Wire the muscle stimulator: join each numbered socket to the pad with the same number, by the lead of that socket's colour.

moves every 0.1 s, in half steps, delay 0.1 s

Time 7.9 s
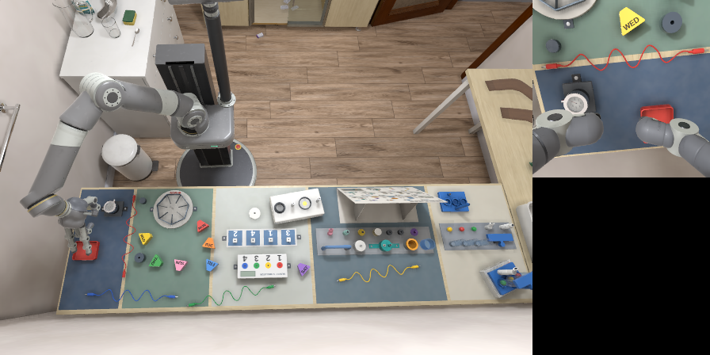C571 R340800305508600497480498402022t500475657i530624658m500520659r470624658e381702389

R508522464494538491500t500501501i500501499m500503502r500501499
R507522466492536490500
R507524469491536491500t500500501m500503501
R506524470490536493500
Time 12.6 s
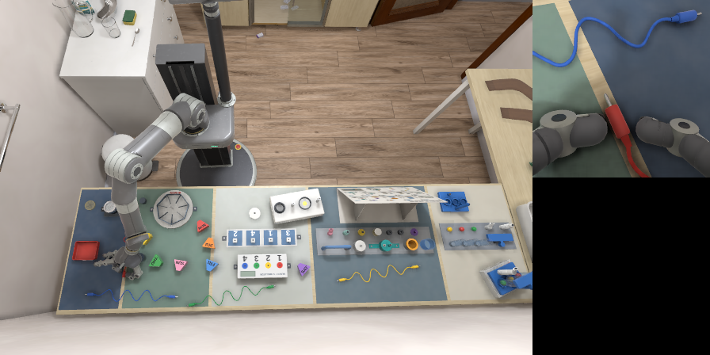C571 R343876257457571444412483545023t500476657i530625657m500522660r470625657e389742344

Rt500504500
Rt500504500m500495500
Rm500495500
Rt500503500m500495500
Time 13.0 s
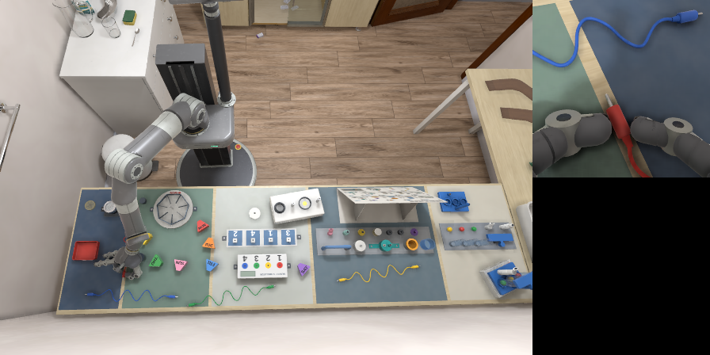C571 R344876256457571444412483545012t500481658i530625657m500516660r470625657e389742343

Rt500504500m500499500
Rt500502499i500499501m500496498r500499501
Rt500508495i500494505m500485491r500494505
Rt500513491i500493506m500476484r500493506
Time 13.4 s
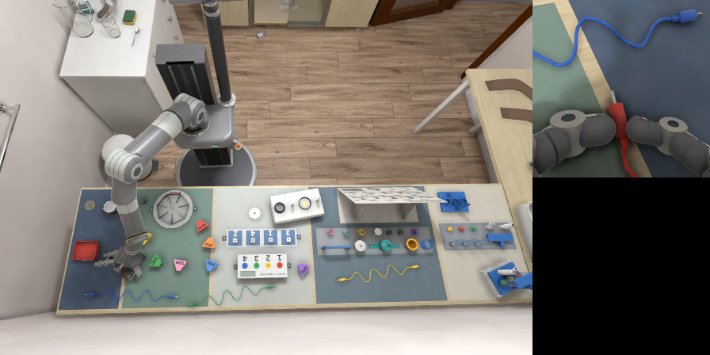C571 R343876257457571444413483545006t500483658i530624657m500513659r470624657e389742343

R499500502t500515489i500492506m500475482r500492506
R499490502t500517489i500492506m500473482r500492506
R500478500i500492506m500475484r500492506
R501460498t500513491i500492505m500480488r500492505
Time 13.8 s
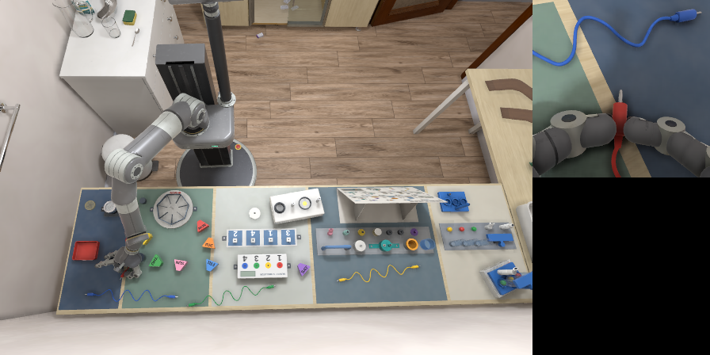C571 R343875257457571444413483545005t500483658i530614665m500512659r470614665e390740344

R500452500t500510494i500492505m500485492r500492505
R500466500t500508495i500492505m500488494r500492505
Ri500492505r500492505
Ri500492504r500492504
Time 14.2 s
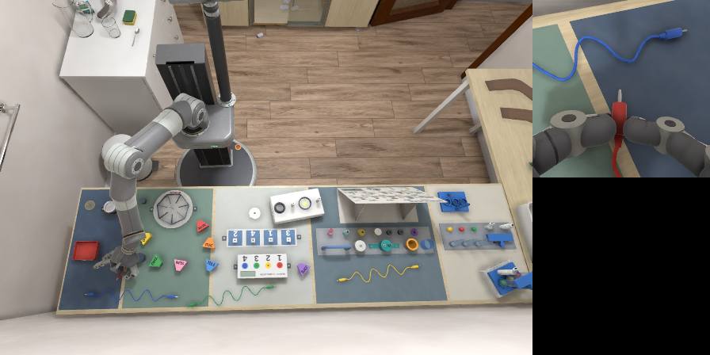C571 R343867257457571444413483545005t500483658i530604672m500512660r470604672e392735346

Ri500493503m500487493r500493503
R500496500
R500474500i500496502r500496502
R500450500
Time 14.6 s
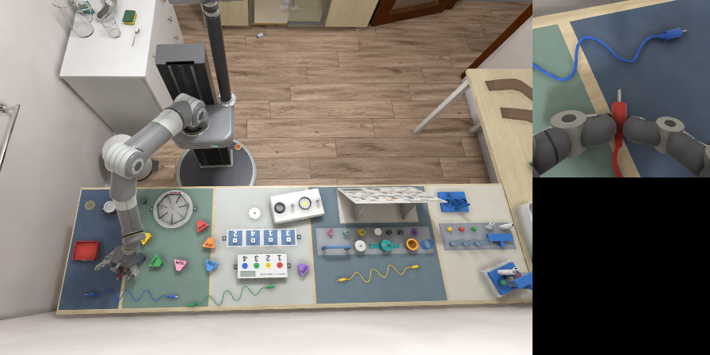C571 R343866257457571444413483545005t500483658i530596675m500512660r470596675e393734346

R500426503t500509494m500486492
R500412503m500487493
R499406502m500486492
R500404500t500511493m500483490
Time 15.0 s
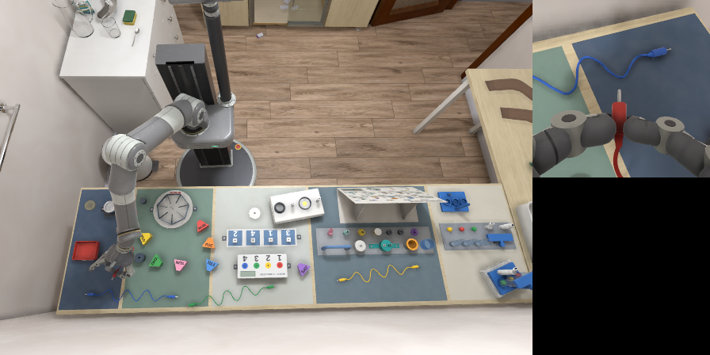C571 R343850257457571444412483545005t500483658i530594677m500512660r470594677e400721352

R500404500t500513492i500501500m500481488r500501500
R499404502t500515490m500478485
R499408502504502498500t500516489m500476483
R497408500t500518488m500473481
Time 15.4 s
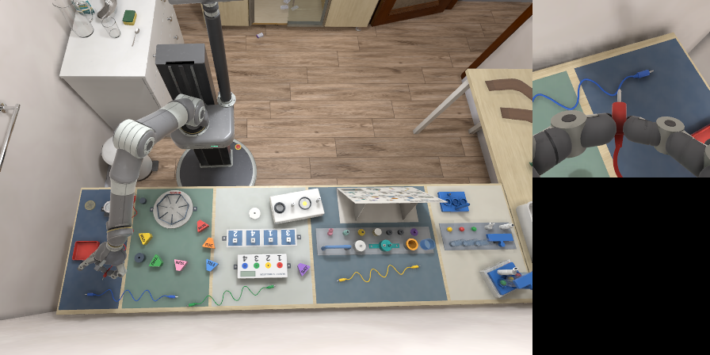C571 R343829257457571444412483545005t500483658i530595677m500512660r470595677e414711357

R500404497504502498500
R499406502507504497500m500474482r500499500
R499406502507504497500t500519487m500473482
R498408503507504497500t500520487m500472481
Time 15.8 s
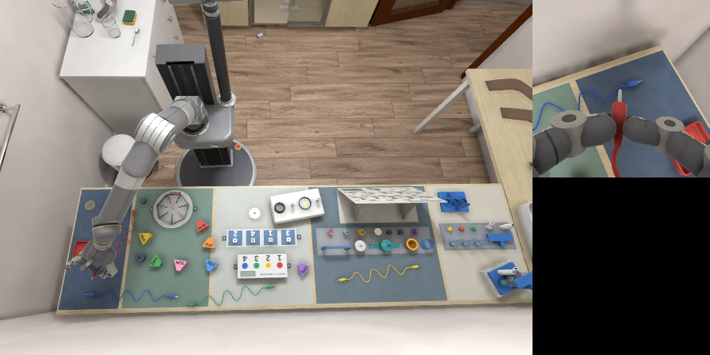C571 R343808258458574447413484546005t500483658i530595677m500512660r470594677e431708358

R494412515507506497500
R497416529508506496500
R496430551508504496500
R493446573508504496500
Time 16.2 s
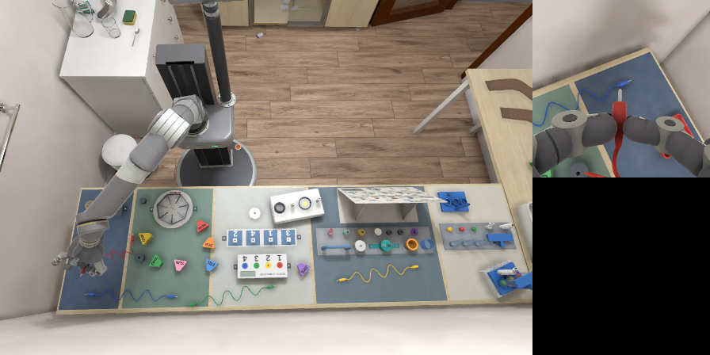C571 R343789262459578452414484548005t500484659i530595677m500512661r470594677e437703364

R489460585508504496500
R491468589508504496500
R494470589508504496500
R493464583509506494500
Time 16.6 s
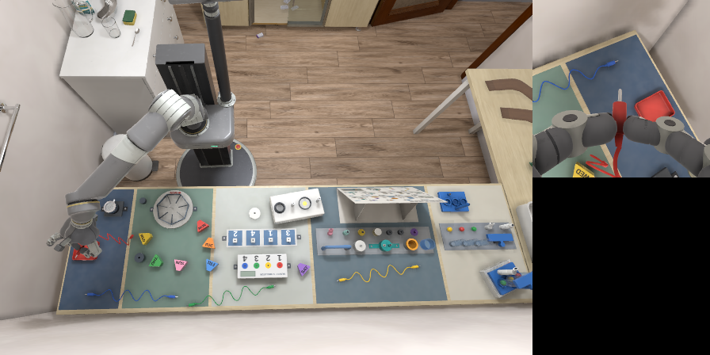C571 R341780281460581457415484550005t500484659i530595677m500512661r470594677e438695377

R494446561509506494500
R496434537509504494500
R499454516
hold
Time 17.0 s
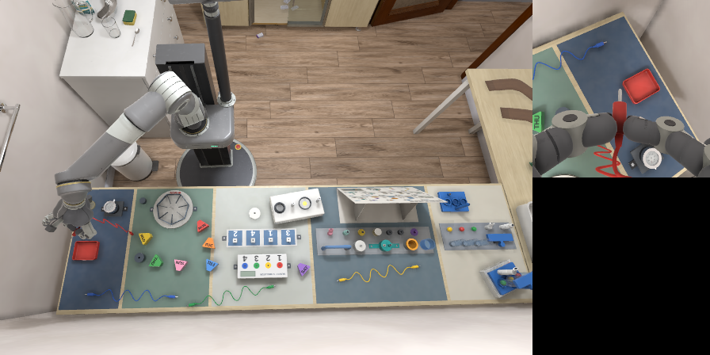C571 R340768293462585463416486552005t500484659i530595677m500512661r470594677e438691384

Rt500518487m500473482
Rt500515489i500498501m500478486r500497501
Rt500512492i500496501m500483490r500494502
Rt500510493i500498501m500486492r500497501
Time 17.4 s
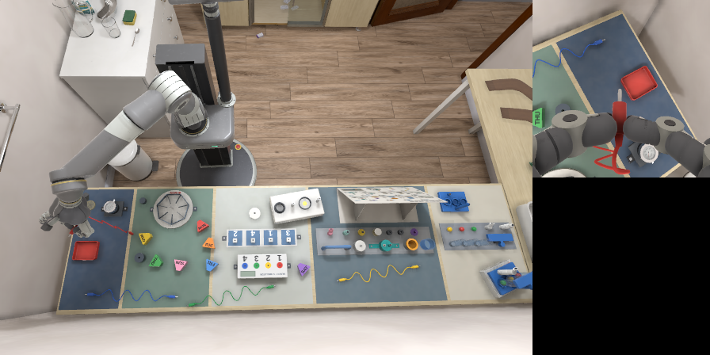C571 R340768293462585463416485552005t500484659i530594677m500512661r470593677e438691384

Ri500499500r500501500
Ri500501499r500503499
hold
R500484500503502500500
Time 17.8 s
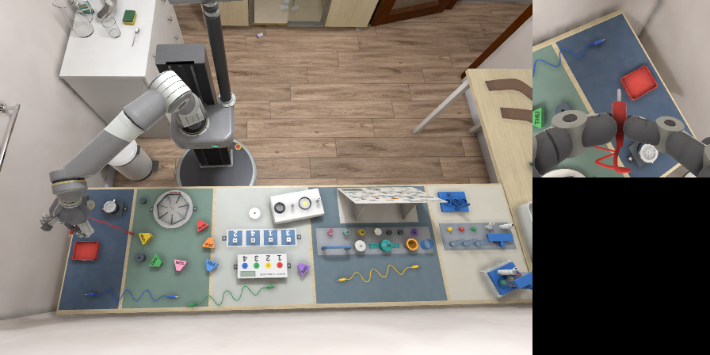C571 R340768293462585463416485552005t500484659i530592677m500512661r470592677e438691384

R500452500505504496500
R500428500506504495500i500501500r500502499
R502422501509506494500t500511492i500502500m500483489
R504428501510506492500t500513491m500480487
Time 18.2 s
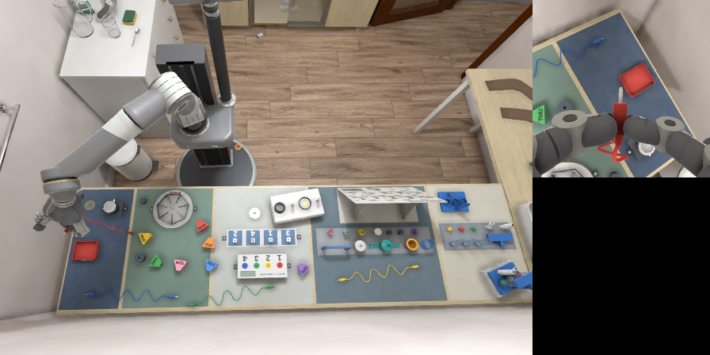C571 R340757293463587468417485554005t500484658i530594677m500512661r470594677e438692382

R510438497509506491500t500515490m500477485
R515450496507506493500t500516489m500475482
R521468495509504494500t500518488m500472480
R525486493510504492500t500519487i500500499m500471479
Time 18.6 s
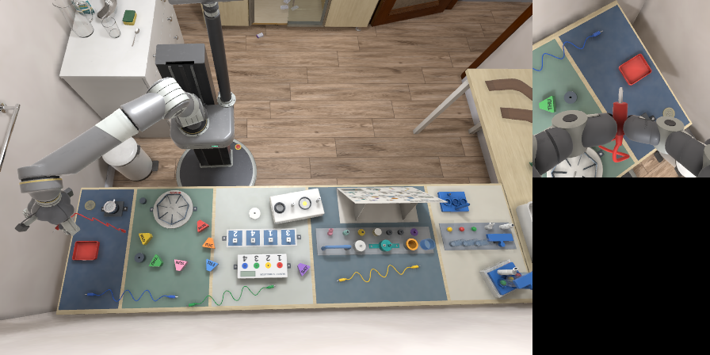C571 R343744293467591475419486557005t500484658i530595677m500512661r470594676e437694378

R529498491509506491500
R534502490509506491500
R541502490509506491500
R547504489509506491500
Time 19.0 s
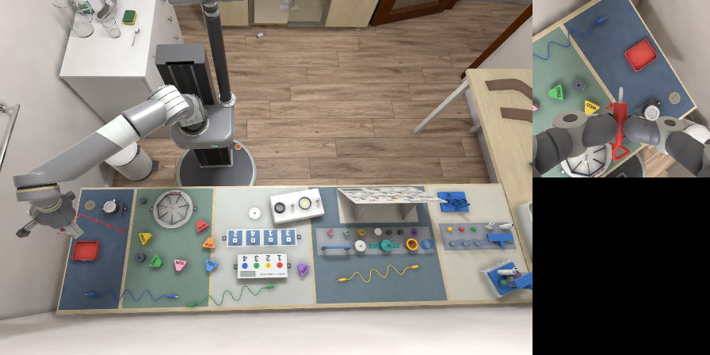C571 R350744291471594482421487559005t500484659i530595676m500512661r470594676e437697373

R551504487510504492500t500517488i500499501m500473481r500499500
R555504487510504492500t500519486m500471478
R561504486509506491500
R568504487509506491500r500501500
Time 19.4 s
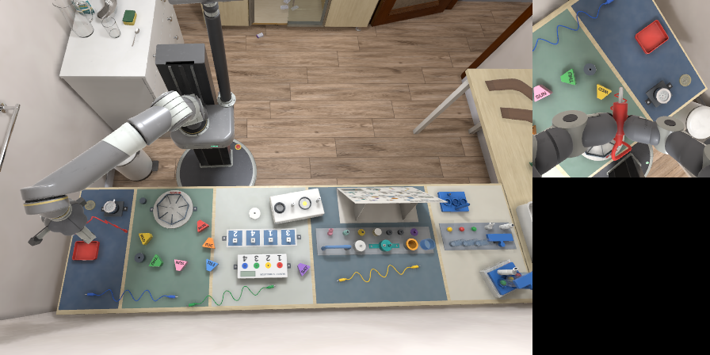C571 R362744289476597490422487562005t500484659i530594676m500512661r470593676e440699370

R572504487509506491500
R577504491510506490500
R582504494510506490500
R587504502510506490500
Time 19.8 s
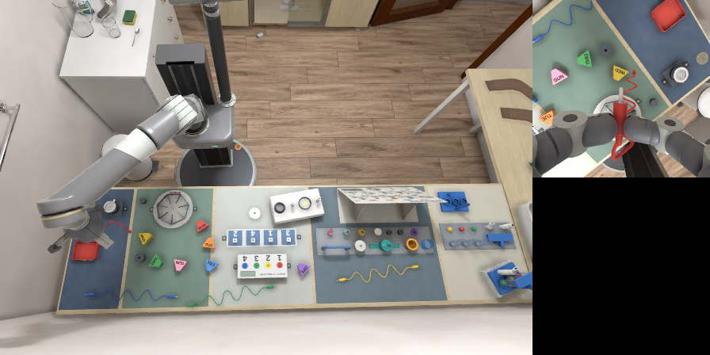C571 R378745286482598497425488565005t500484659i530594677m500512661r470595676e444700369

R592504511510506490500
R593504521509506491500
R589504533509506491500
R583502546508506489500
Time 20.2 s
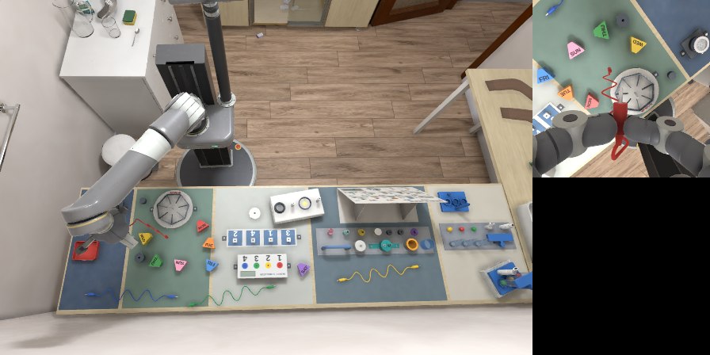C571 R399746290488599504427489567005t500484659i530594677m500512661r470595676e451698374

R575502557509506487500
R566502566510504490500
R557502572510504490500e510474563
R549504573510506490500
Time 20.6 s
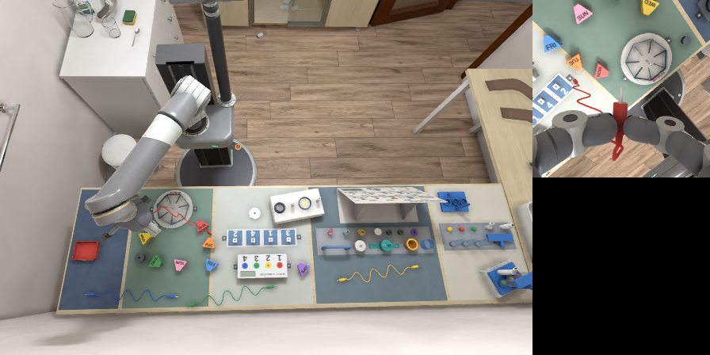C571 R415747302496599510429490570005t500484659i530594677m500512661r470595676e454692388

R541504570510506490500
R532504569511506488500
R527502566511506488500
R524502560510504490500
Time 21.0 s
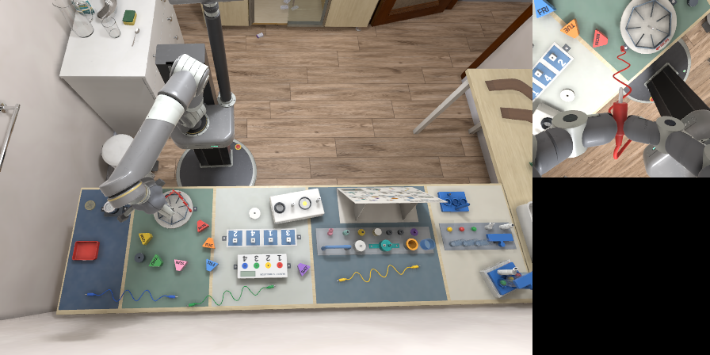C571 R424748318505599516432492573005t500484659i530594677m500512661r470595676e450687402

R521502554509504491500
R517504549509504491500e456486542
R513508544507504490500e475492532
R513512541507506490500e507498522
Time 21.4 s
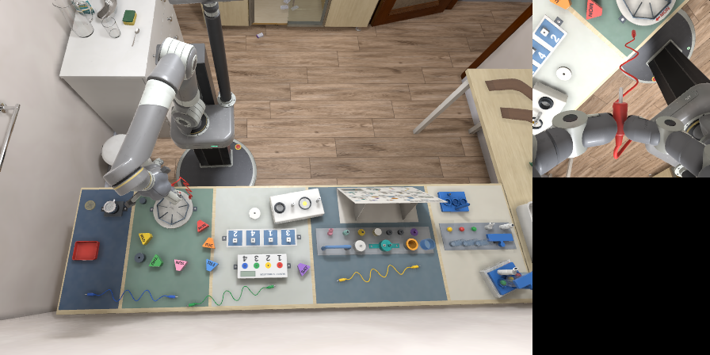C571 R428748329512597521434492574005t500484659i530594677m500512661r470595676e442684412

R514520539509506491500t500518487m500472479e525502513
R514530536510504490500t500515490i500497501m500477484r500497501
R507548532508504489500t500511492i500495502m500482488r500494502
R503562527507506490500t500509494i500497501m500485491r500496502
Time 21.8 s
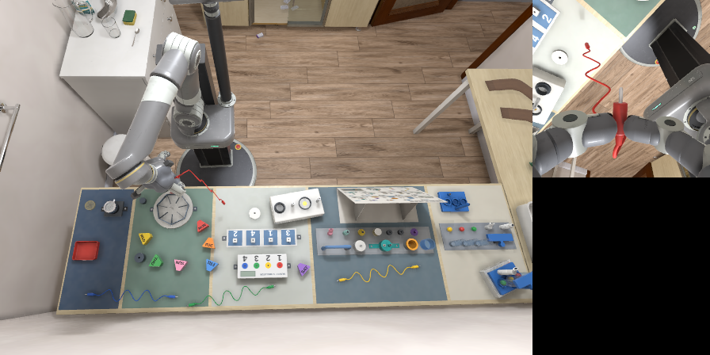C571 R432754337520595526436493577005t500484659i530592677m500512661r470593677e447684414

R505570521507506490500t500510493i500501500m500484489r500501500e492500494
R504574515507504490500t500512492i500503499m500481487e472496490
R499570509506504492500t500514491m500478485r500503499e468496487
R498560503505504493500t500515490i500502499m500476483r500502499e478498482
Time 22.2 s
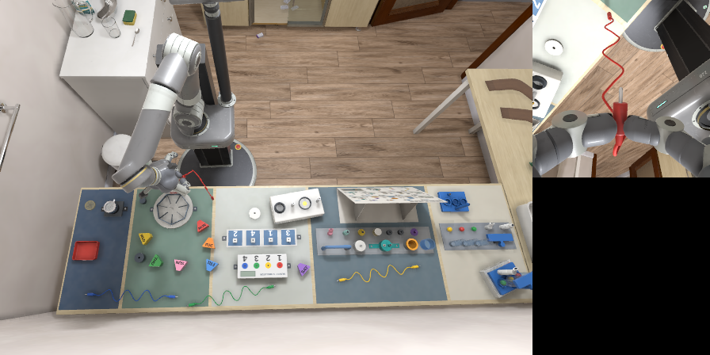C571 R432770342528591530438493579005t500484659i530593677m500512661r470592677e443684412

R499550502503504495500t500517488m500473480e506504477
R500530500t500519487m500471478r500501499e517506483
Re508502496
hold
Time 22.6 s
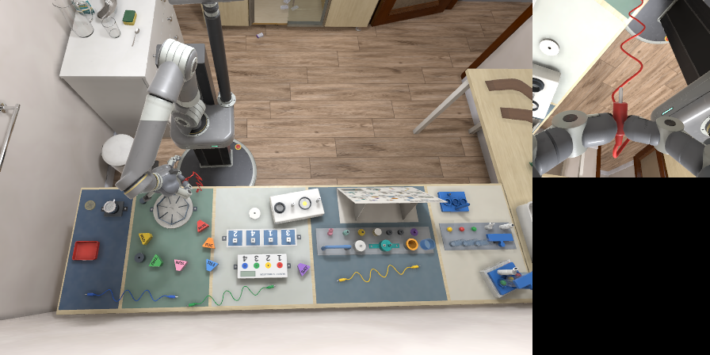C571 R433779342532589532440493580005t500484659i530594677m500512661r470594677e444685408

Rt500515489i500499500m500475482r500499501
Rt500512492i500495502m500480487r500495502
Rt500509494m500485490
Ri500499500r500499500
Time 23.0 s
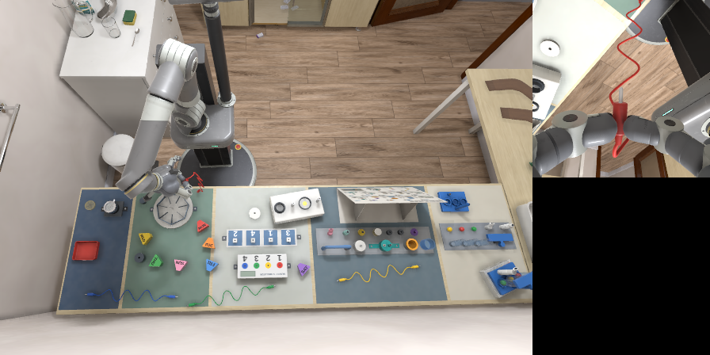C571 R432778342531590531440493580004t500484659i530591678m500512661r470591678e444685408

Ri500502499r500502499
hold
R506502499i500503499r500503499
R537506496501502496500
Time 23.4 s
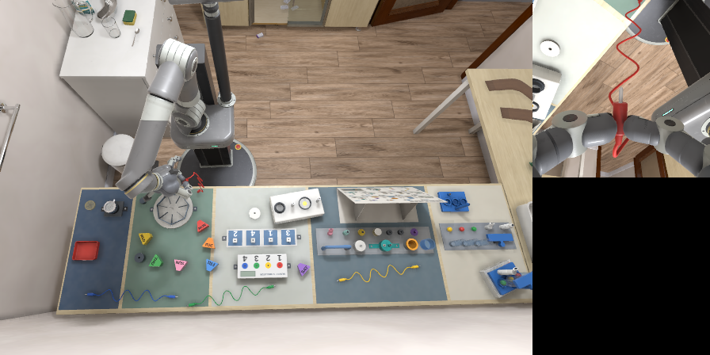C571 R433778342531590531440493580005t500484659i530592677m500512661r470592677e444685408

R571512493503504492500
R590516490506504492500
R596518489507504490500m500483489r500501500
R593522489505504489500t500512492m500481487
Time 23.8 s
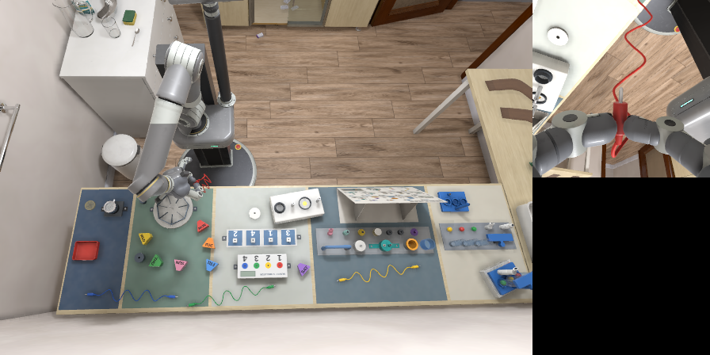C571 R448781340537587533442494581005t500484659i530594677m500512661r470594677e452687405

R592526491504504491500t500514491m500478485
R589532492504506491500t500515490m500476483
R586540492504506491500t500517488m500473480
R582550491504504491500t500519487m500471478
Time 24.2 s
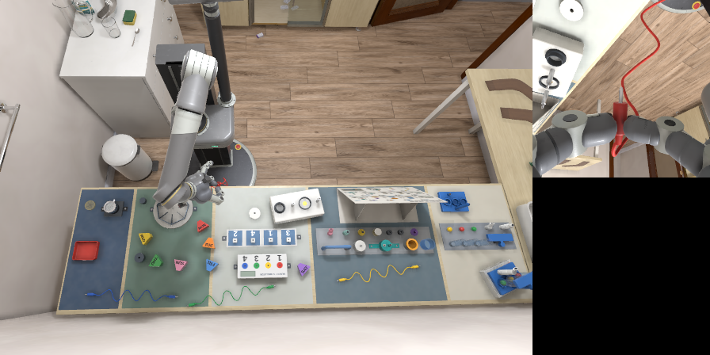C571 R469787339543583535444494583005t500484659i530594677m500512661r470595676e464692401

R580554490502504490500
R583558493502506490500
R586558496503506492500
R582562491503504492500
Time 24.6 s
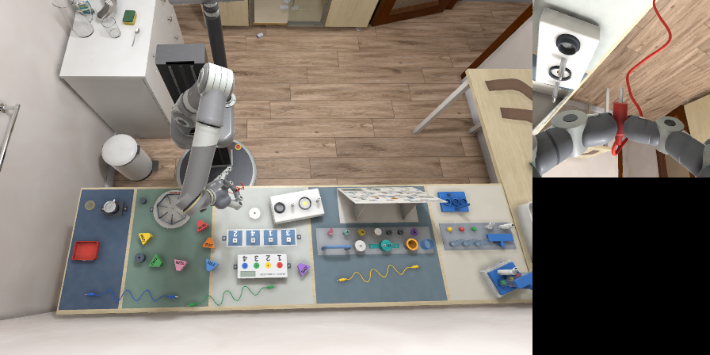C571 R487800337550579537446495584005t500484659i530594677m500512661r470595677e476699395

R576566482501504491500e562552468
R562568463501504491500e557560454
R548566448501504491500e543566442
R538564439503504492500e532568434
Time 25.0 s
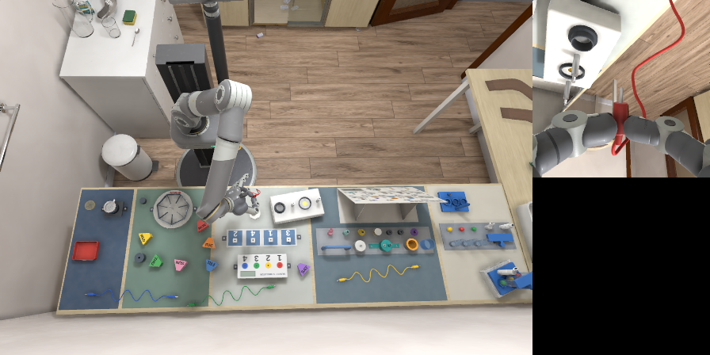C571 R503814332555575538447495585005t500484659i530594677m500512661r470595677e488712385

R534564434502504494500
R534564434500504493500
R534564434500506493500
R534562434500506493500
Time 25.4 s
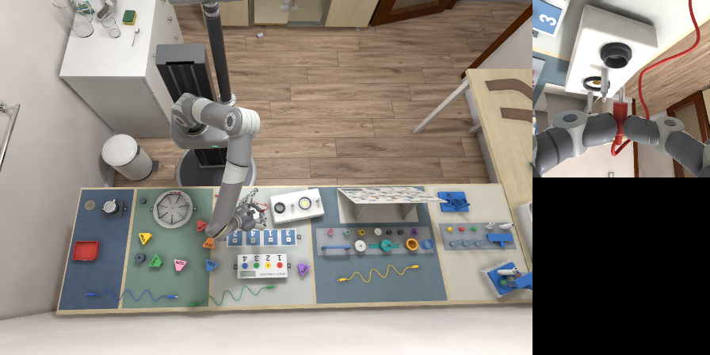C571 R511828318559571539449496586005t500484659i530594677m500512661r470595677e492728370

R534564434499504494500
R532566434501504496500
R528566436
R521566446
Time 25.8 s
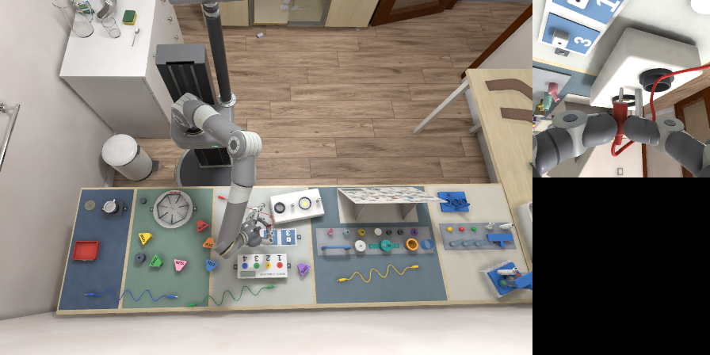C571 R519842304562568539451496587005t500484659i530594677m500512661r470595677e492745358

R513564460497502498500
R506556477e503552482
R501542488
R501522496
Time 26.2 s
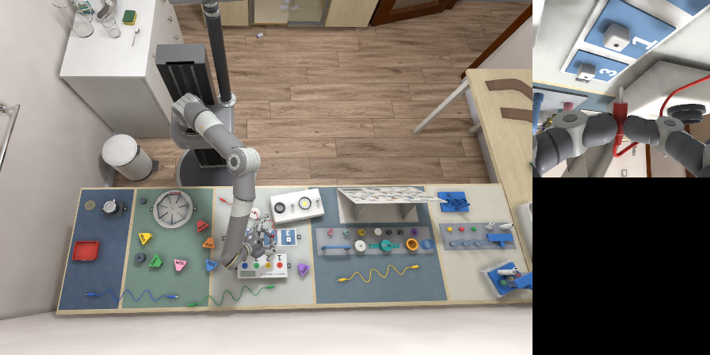C571 R521855296563567538451496587005t500484659i530594677m500512661r470595677e492757353

R498506499t500517488m500472479r500499500
Rt500514491i500497501m500477484r500497501
Rt500511493i500495502m500482488r500495502
Rt500509494i500509496m500485490r500509496
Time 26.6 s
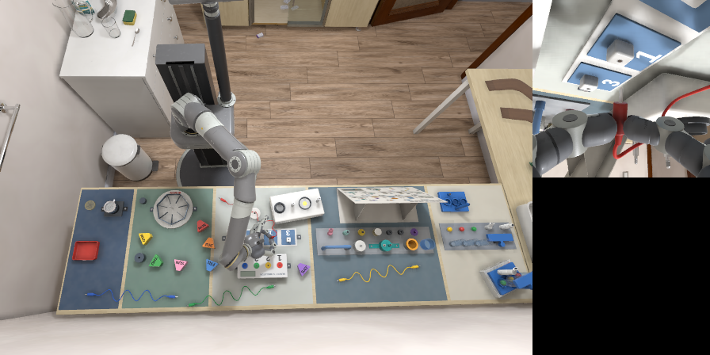C571 R521857296563568537451497587005t500484659i530591678m500512661r470592677e492758353

Ri500517491r500517491
Ri500517491r500517491
Ri500517489r500517489
Ri500516489r500516488
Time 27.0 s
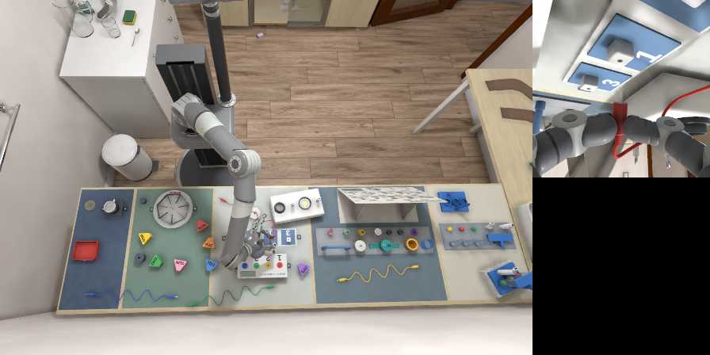C571 R521857296563568537451497587005t500484659i530610668m500512661r470611668e492758353

Ri500514489r500515488
Ri500510492
Ri500506495
hold
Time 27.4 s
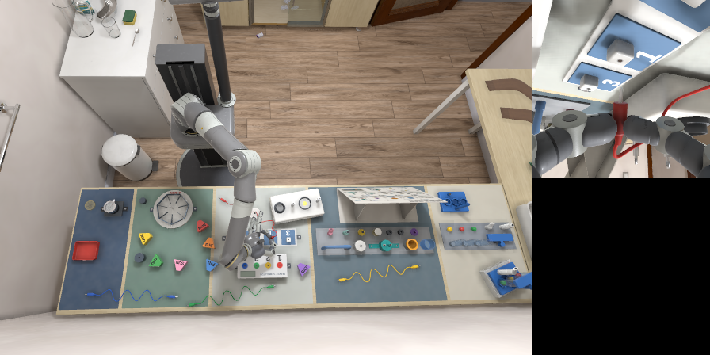C571 R521857296563568537451497587005t500484659i530626656m500512661r470625656e492758353

hold
R490488490498490506500
R479478481496480509500
R472482470492472511500
R467494467491468513500
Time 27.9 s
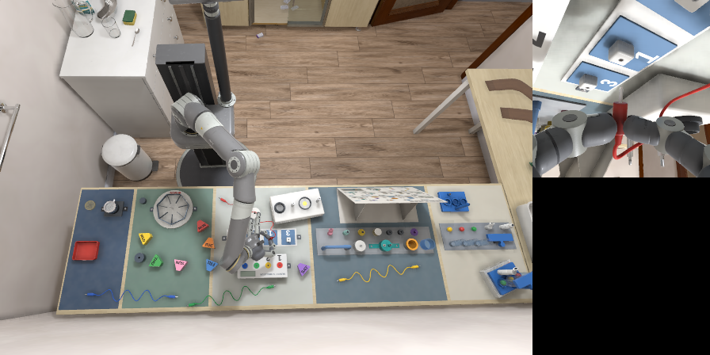C571 R518854293556572542443497582005t500484659i530626655m500512661r470625656e489758350

R469502468491466513500
R471504472489466512500
R472504473489466512500
R474504474488468511500
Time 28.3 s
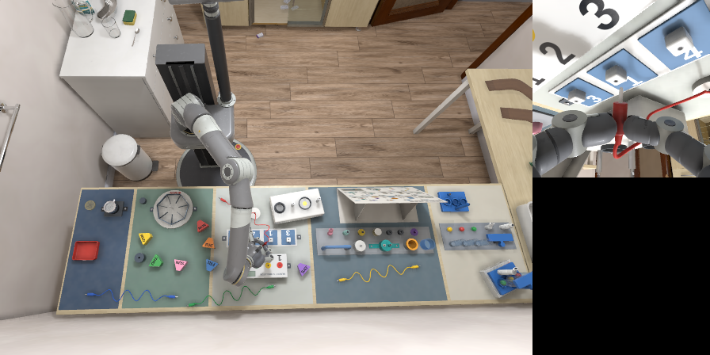C571 R511854287537580548424496565005t500484659i530626655m500512661r470625656e484764345

R474506477486468510500
R476504478486466510500
R479504478486466510500
R478506480484466509500
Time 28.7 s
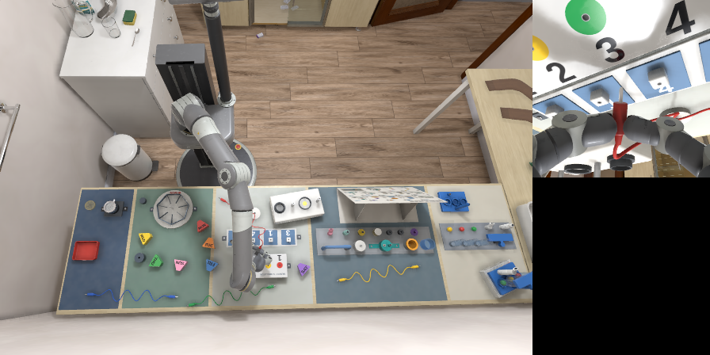C571 R505856282518587547410495543005t500484659i530626655m500512661r470625656e482767343

R478506480484466506500
R479504481484466506500
R477506481484468506500
R478504482482466505500e526488518
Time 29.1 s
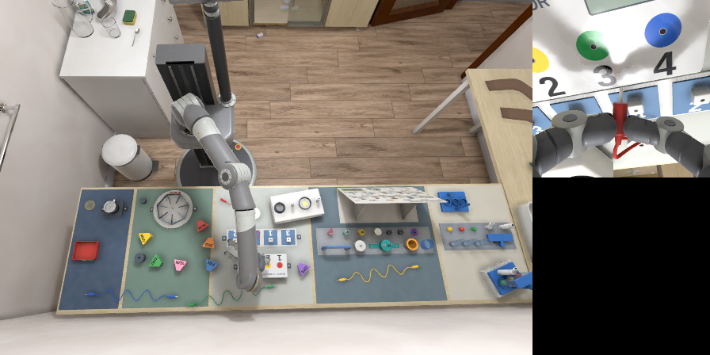C571 R500857277502592539402494519005t500484659i530626655m500512661r470625656e484767344

R480504483483466503500e527486524
R480504483483466503500
R478504482482466502500
R477504481483466500500
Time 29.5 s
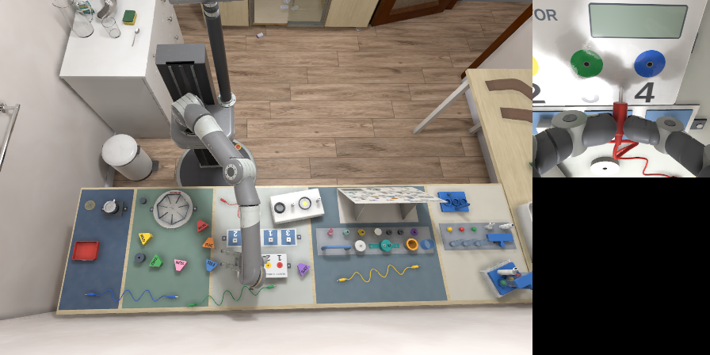C571 R494859272491597524401494491005t500484659i530626655m500512661r470625656e489762349

R478504482484466499500
R477506481482466497500
R475506483482466497500
R475504483483468496500
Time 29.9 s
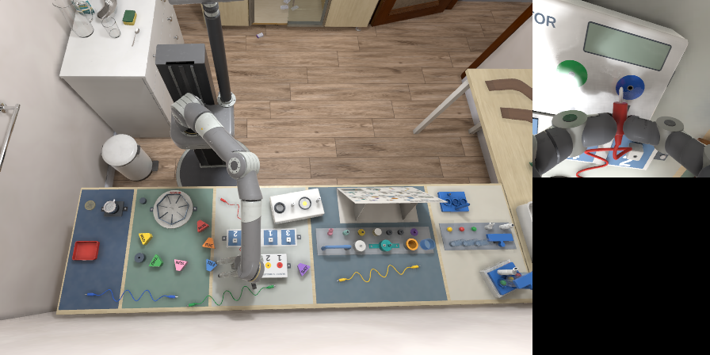C571 R490860268489599511405493469005t500484659i530626655m500512661r470625656e492756353

R475506483483468496500
R474506482483466493500
R474504482484466491500
R471504479486468492500
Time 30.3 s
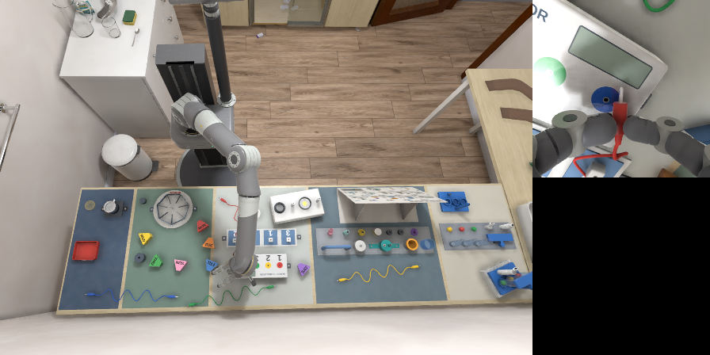C571 R485861264493600497416492446005t500484659i530626655m500512661r470625656e490748355

R470508477486468492500
R470510477485466490500e468472487
R467510477486466488500
R466512476488466489500
